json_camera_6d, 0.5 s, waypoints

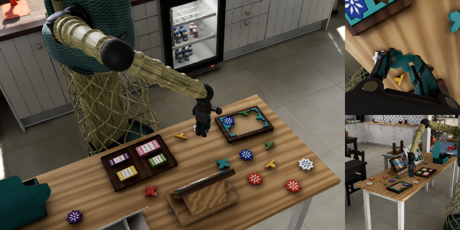R 149 68 1740, 5 71 70, -37 66 -65, 48. Base. Camera 2134, -6 -71 -70
{"arm": {"position": [0.149, 0.068, 1.740], "rotation": [0.926, 0.231, -0.298, -0.374, 0.663, -0.648], "gripper": 0.048}, "base": [0.000, 0.000, 0.000]}

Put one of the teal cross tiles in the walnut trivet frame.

{"arm": {"position": [0.292, 0.021, 1.776], "rotation": [0.903, 0.261, -0.341, -0.425, 0.651, -0.629], "gripper": 0.037}, "base": [0.000, 0.000, 0.000]}
